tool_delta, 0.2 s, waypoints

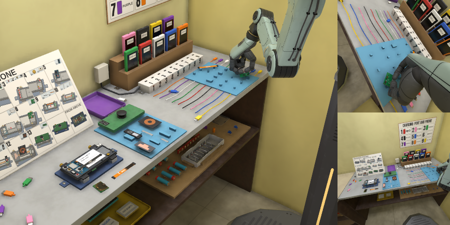R 347 845 1714, 29 96 -1, -94 28 18, 0, tips 22 43 128, 25 66 130, 8 53 77, -13 50 70. Camera 874, 1 52 85, 100 -1 0

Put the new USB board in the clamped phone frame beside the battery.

R499498494500500500500t500503499i500498499m500501502r500501501
